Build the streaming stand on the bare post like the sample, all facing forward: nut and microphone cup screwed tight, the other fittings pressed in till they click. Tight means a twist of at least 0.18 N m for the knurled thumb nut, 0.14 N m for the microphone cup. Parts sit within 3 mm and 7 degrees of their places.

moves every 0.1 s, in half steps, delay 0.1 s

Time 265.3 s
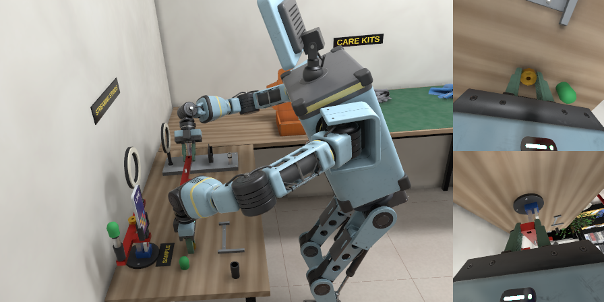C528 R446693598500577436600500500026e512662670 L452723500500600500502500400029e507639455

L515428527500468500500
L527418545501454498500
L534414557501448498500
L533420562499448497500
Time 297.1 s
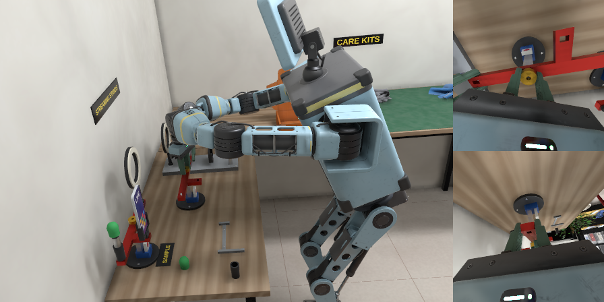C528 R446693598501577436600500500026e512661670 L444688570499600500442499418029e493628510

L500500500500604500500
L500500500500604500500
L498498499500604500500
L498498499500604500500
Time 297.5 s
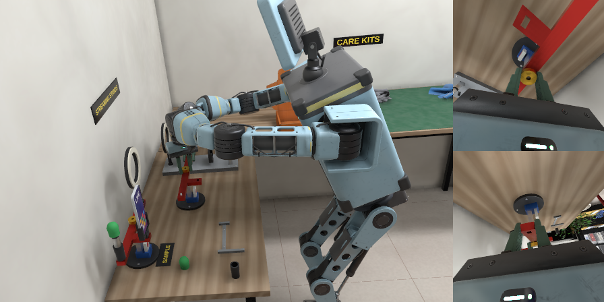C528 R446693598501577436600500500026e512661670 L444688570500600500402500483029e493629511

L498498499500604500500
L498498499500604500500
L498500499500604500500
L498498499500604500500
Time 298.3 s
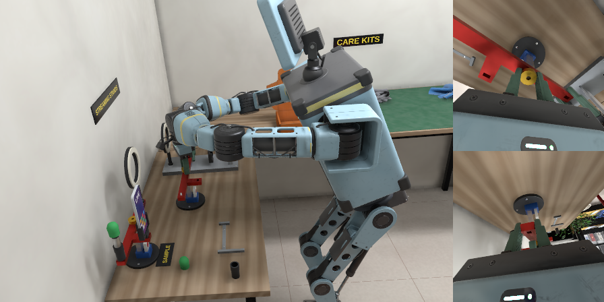C528 R446693598500577436600500500026e512661670 L444688570500600499480500598029e493630510

L498498499500554500500
L498498499500552500500
L498498499500554500500
L498498499500552500500
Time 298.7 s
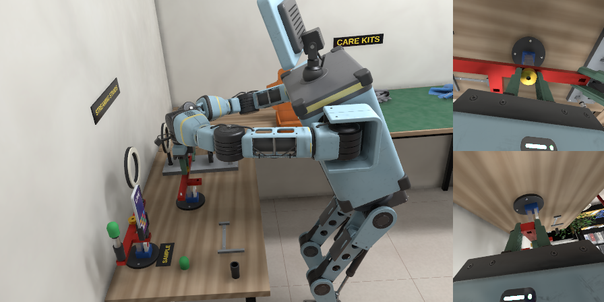C528 R446693598500577436600500500026e512661670 L444688570500600499520501598029e493630510

L498498499500534500500
L500498500500516500500
hold
hold
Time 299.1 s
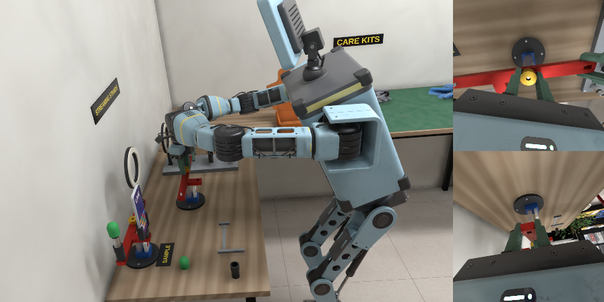C528 R446693598500577436600500500026e512661670 L444688570500600499537501593030e493630511

R501498498500500500524 L501500498500504500516
hold
hold
L500500500
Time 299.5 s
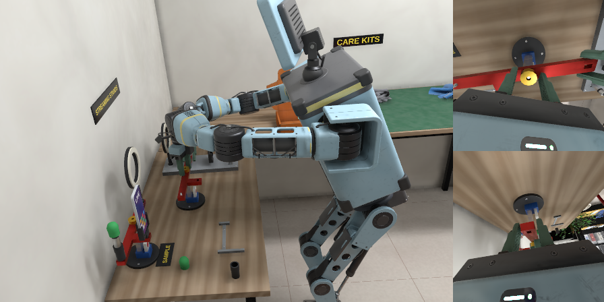C528 R446692597500577436600500500047e512661670 L444688570500600499538501592046e493630510

hold
hold
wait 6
R500484514 L500478500
R500466529500498500500 L502458497500498500500
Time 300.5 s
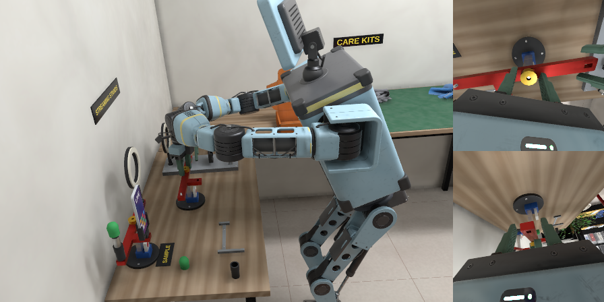C528 R446692598501577436600499500050e512661671 L444688570500600499539501592046e493629511

R501458537503494499500 L508456481500484500500
R507466536506488499500 L516472463500468500508e498476450
R521480536516474501500 L525490442500454500500
R536496537524458504494 L529504430498444499500
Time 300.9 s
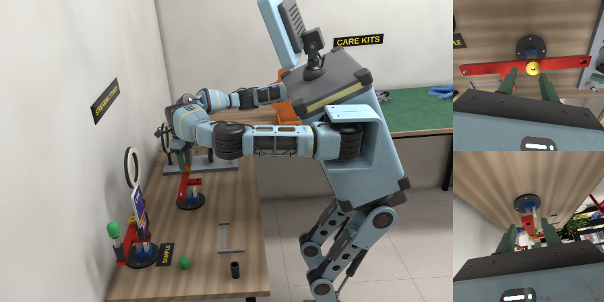C528 R447684606505579439600500507050e512655673 L447680564499600499523501597053e492624500

R544510535527450506500 L532514425498440499500
R544514535529448508500 L532516425500438500500
R544516535528448512500 L532518425501438498500
R542518534527448514500 L532518425501438498500
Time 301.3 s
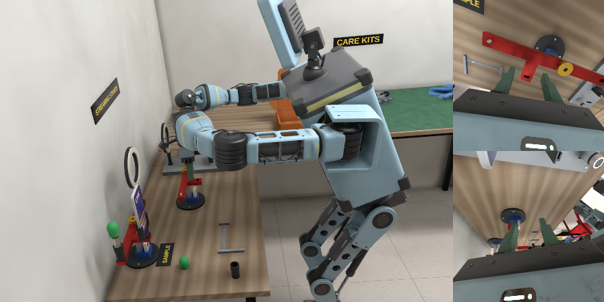C528 R456686614519590461590500543044e511652674 L453683548499600499478501597054e495625481

R542518534523448516500 L533520428498438499500
R541518533522448518500 L533520428498440499500
R540520530522448520500 L531520427500440500500
R537520528519448522500 L531520427501438498500e534502429
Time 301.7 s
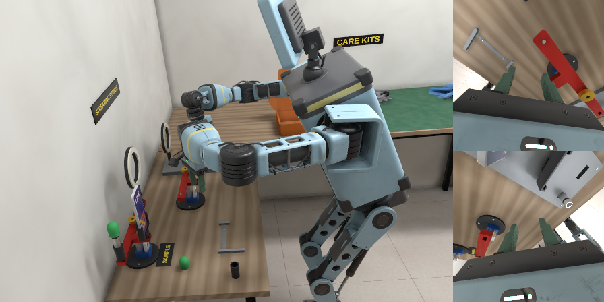C528 R465690621517598485566500575044e514650679 L461687532500600499437501577054e501627464

R535520527516448523500 L531522427501438498500
R535520527513450526500 L531520427498440499500
R533518525510450528500 L531520427498440499500
R535520524508448527500 L531522427500438500500
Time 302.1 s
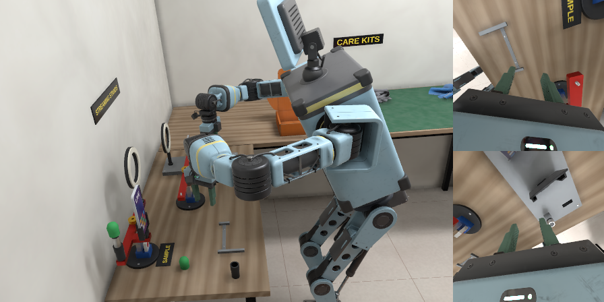C528 R472694626503600499537500593044e520651685 L467691518500600500411500546054e507628453

R533520523505448528500 L531522427500438500500
R532518520502448528500 L533522428500440500500
R532520520500448529500 L530522428498440499500
R532522517498450528500 L530522428498440499500e557504452
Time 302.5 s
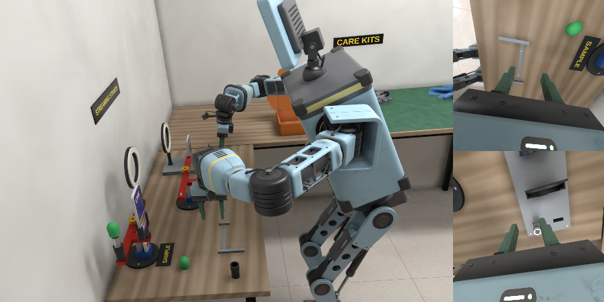C528 R480699631478598498493500600044e537649698 L475697500500600500400500495054e522631438

R531522514495450528500 L531524427500440500500e559502456
R528522512492452526500 L530524428500440500500
R522522508492462519500 L533526428501438498500
R511518502494474513500 L530526428500440500500
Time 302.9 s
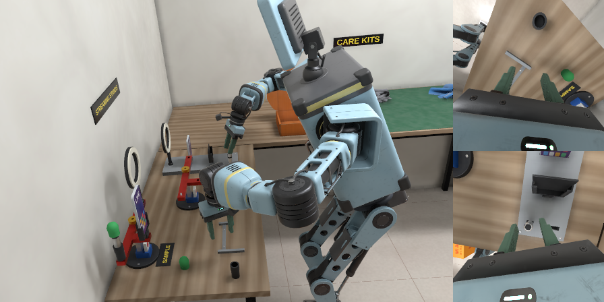C528 R487704635463591483458500591044e554644706 L481702484500600500413500451054e535632428

L529528430498440499500
R499504502499496502500 L527528436498444499500
R500500500 L521526451500456500500
L512520469500470500500
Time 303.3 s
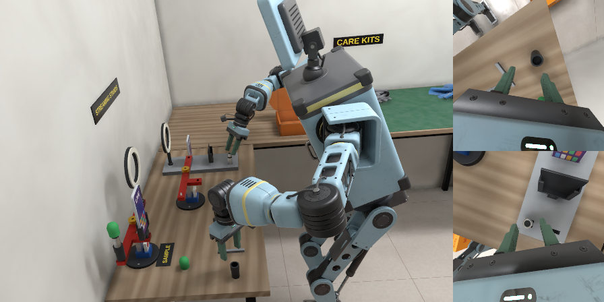C528 R488706635460589477450500586044e556644707 L488708469501600500441501419054e547634423

L506512485500484500500
hold
hold
hold
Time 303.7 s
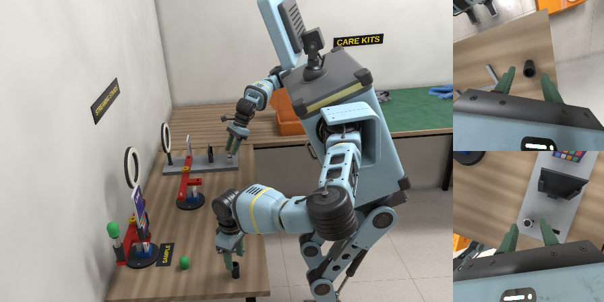C528 R488706635461589477450500587044e556644707 L489710467500600500450501414054e549634422

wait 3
L498520499
L497540498499500502486
L497544498
L498534499
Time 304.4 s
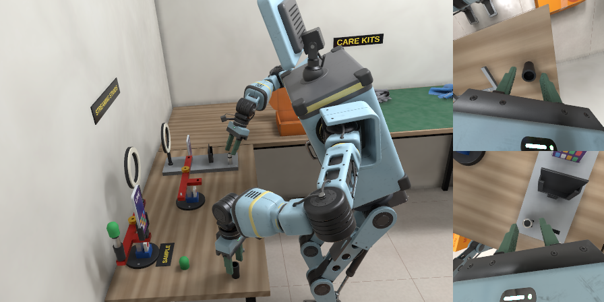C528 R488706635461589477450500587044e556644707 L488716466500600500450500414040e547636423

L501520498
L500506500500500500500
hold
L500500500500500500460
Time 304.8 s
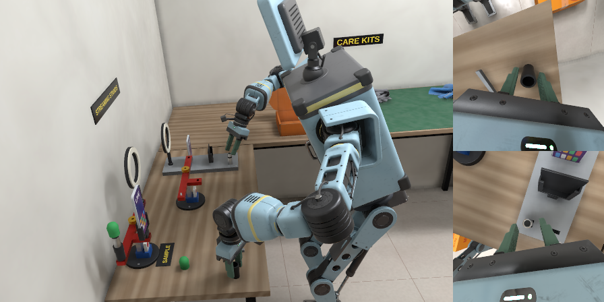C528 R488706635461589477450500587044e556644707 L489719466500600500450500414040e547637423

hold
hold
hold
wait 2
L498482503500492500500
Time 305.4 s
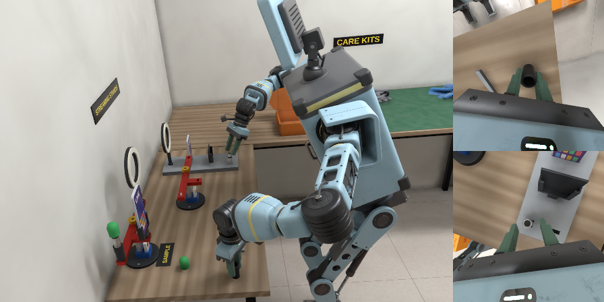C528 R488706635461589477450500587044e556644707 L489719466500600500450500414026e547637423

L493464510500482500500e494486501
L483456525500466500500
L473454540501452498500
L466454549501446498500
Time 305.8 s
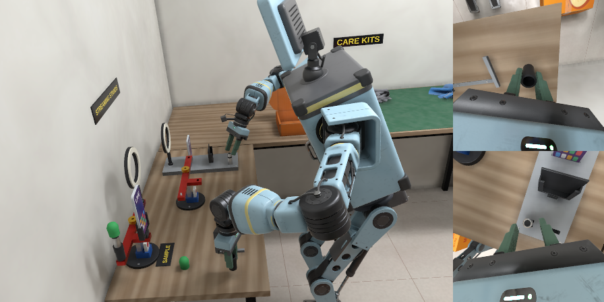C528 R488706635461589477450500587044e556644707 L486712470500600500467500406026e545635424

L464456553498442499500
L463458554498442499500
L461460556500442500500
L461462556500442500500e448484533
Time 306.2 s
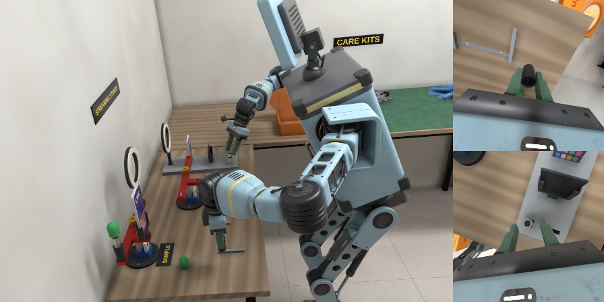C528 R488706635461589477450500587044e556644707 L477701483500600500515500401026e531633430

L463462554500442500500e449482535
L461462556500440500500e450484538
L461464556500440500500
L461462556500442500500
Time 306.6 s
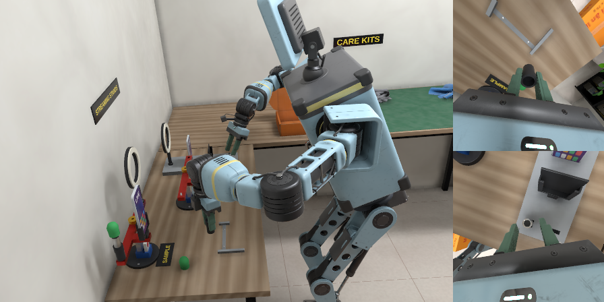C528 R488706635461589477450500587044e556644707 L468693495500600500557500418026e520629439

L461464556500442500500
L461464556500442500500
L461464556500442500500
L461466556500442500500
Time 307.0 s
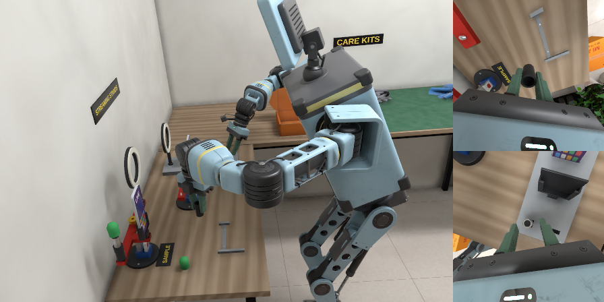C528 R488706635461589478450500587044e556644707 L460685508500600500586500450026e510627450

L460466558500440500500e461478556
L460466558500440500500
L460466558500442500500
L461468556500444500500
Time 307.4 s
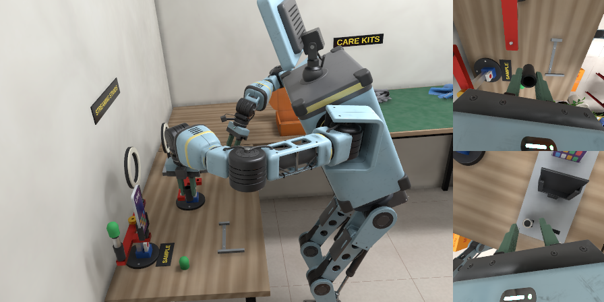C528 R488706635461589477450500587044e556644707 L451677520500600500600500492026e502622463

L464476553500448500500
L472486541499458502500
L481496528499470502500
R500500500 L491500513502486501500
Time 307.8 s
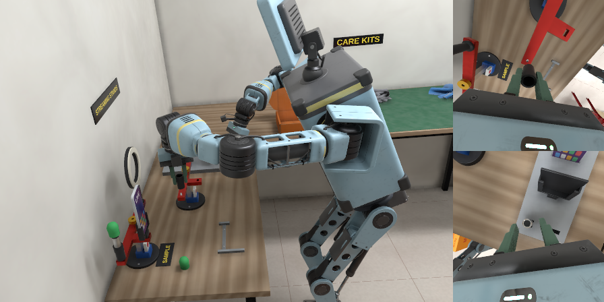C528 R488706635461589477450500587044e556644707 L445674529500600499597500524026e498621473

L497500505502496501500
L498500499
hold
hold
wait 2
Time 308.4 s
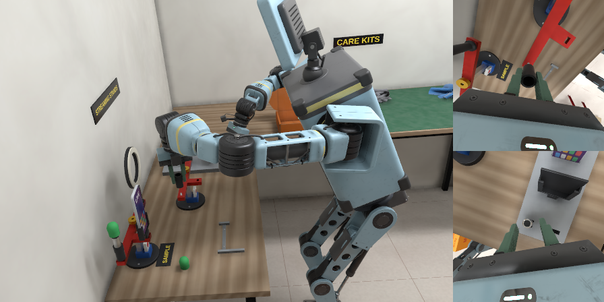C528 R488706635461589477450500587044e556644707 L444674530499600500597501526026e497621474

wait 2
L501520498498500499500
L501538498497500498500
L500540500
L500528500
L500516500
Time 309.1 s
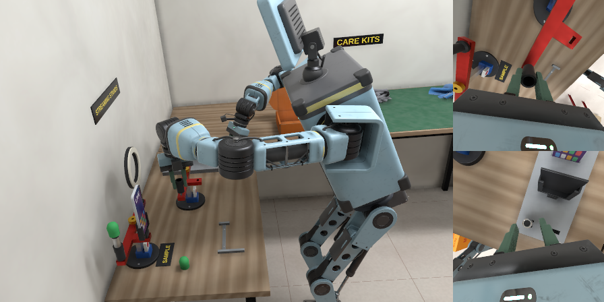C528 R488706635461589477450500587044e556644707 L444681530501600499597500526026e497624474

hold
hold
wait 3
L501502498501506498500
L501502498501544498500
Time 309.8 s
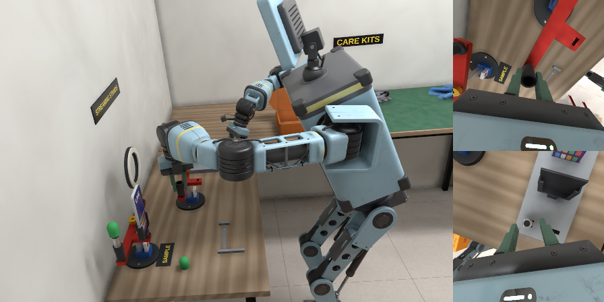C528 R488706635461589477450500587044e556644707 L444682530500600499597500525026e497625474

L501502498501584498500
L501502498501602498500
L501502498501604498500
L502502497499604497500e500498500
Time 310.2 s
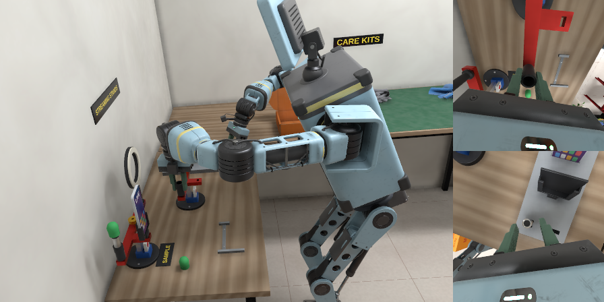C528 R488706635461589477450500587044e556644707 L444682530500600499594500465026e497626474

L502500497499606497500
L502500497499606497500
L502500497499606497500
L502500497499606497500
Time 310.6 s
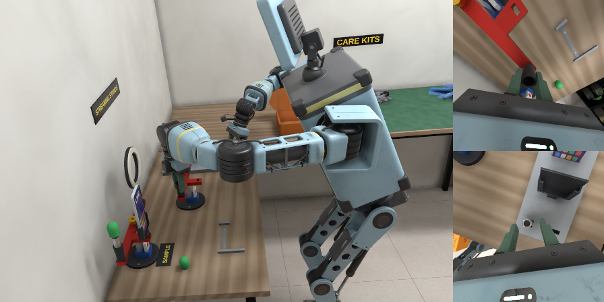C528 R488706635461589477450500587044e556644707 L444682530499600499542499409026e497626474

L502500497499606497500
L502500497499606497500
L503500495499604497500e500498500
L503500495498604499500
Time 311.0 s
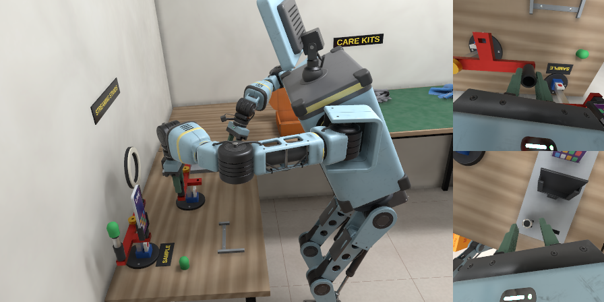C528 R488706635461589477450500587044e556644707 L444682530499600499465499406026e497626474

L503500495498606499500
L503500495499606497500
L502500494498606499500
L502500494498606499500
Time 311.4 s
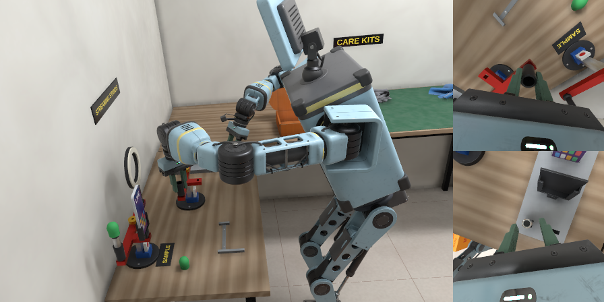C528 R488706635461589477450500587044e556644707 L444682530499600499413499450026e497627474

L502500494498606499500
L502500494498606499500e500494500
L502500494498604499500
L502500494498604499500
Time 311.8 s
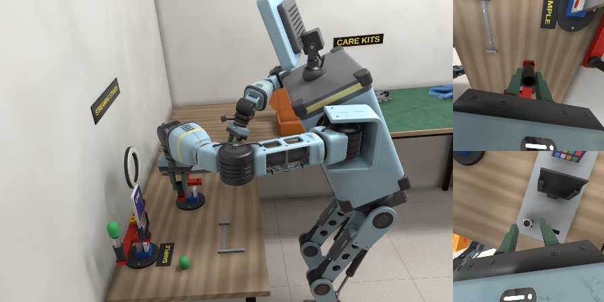C528 R488706635461589477450500587044e556644707 L444682530499600500407499536026e497627474

L501500496498606499500
L501500496498606499500
L501500496498606499500
L501500496498606499500
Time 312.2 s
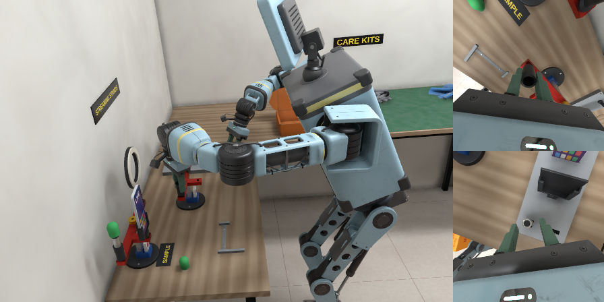C528 R488706635461589477450500587044e556644707 L444682530500600500460500592026e497628474

L501500496498606499500
L501500496498606499500
L501500496498598499500e501494503
L501500496498562499500
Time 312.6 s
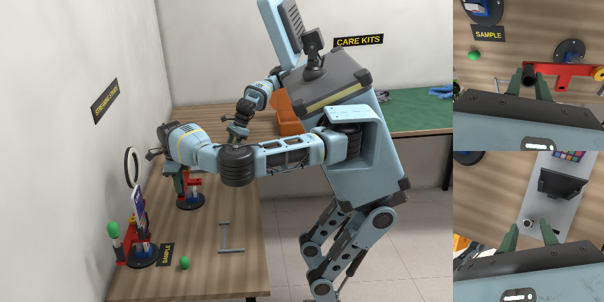C528 R488706635461589477450500587044e556644707 L444682530500600500536500593026e497628474

hold
hold
hold
L499500497498500499511
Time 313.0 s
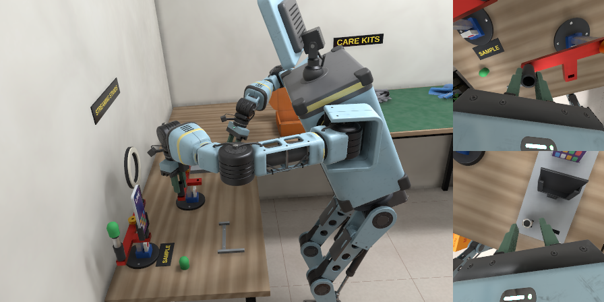C528 R488706635461589477450500587044e556643707 L444682530500600500552500585026e497628474

L498502499498492499500
L498502499498456499500
L499500502500418500500
L501498503499398502500
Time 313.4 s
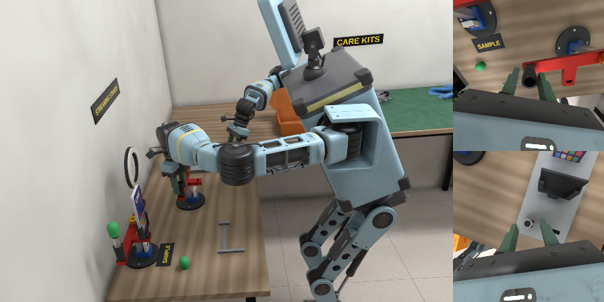C528 R488706635461589477450500587044e556643707 L444683530501600499532501595037e497628474

L500498500499394502500
L500500500500396500500
L500500500500394500500
L500500500500394500500
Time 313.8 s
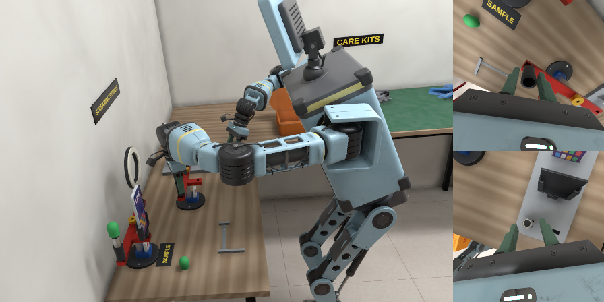C528 R488706635461589477450500587044e556643707 L444683530500600499446501584037e497628474

L500500500499396502500e500492500
L500500500499394502500
L500498500500394500500
L500500500500394500500
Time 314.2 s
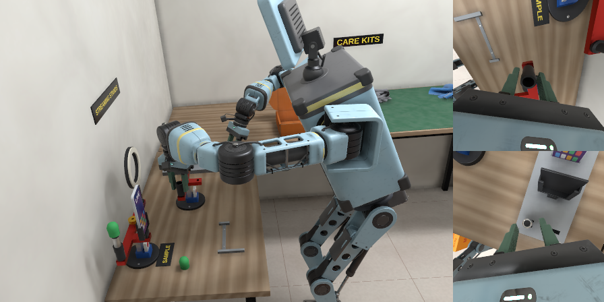C528 R488706635461589477450500587044e556643707 L444682530500600499405500531037e497627474

L500502500500394500500
L500500500499396502500
L501500498499396502500
L501500498500394500500
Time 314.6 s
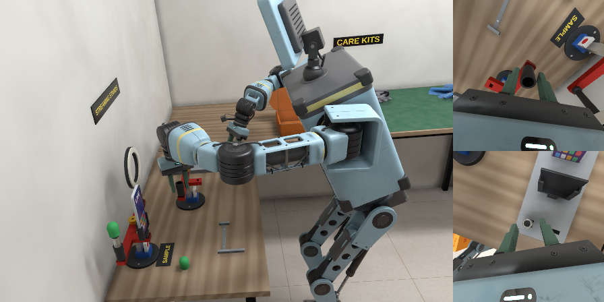C528 R488706635461589477450500587044e556643707 L444682530500600499416499445037e497627474

L500500500500394500500e499492502
L500500500500394500500
L500500500499394502500
L500500500499396502500
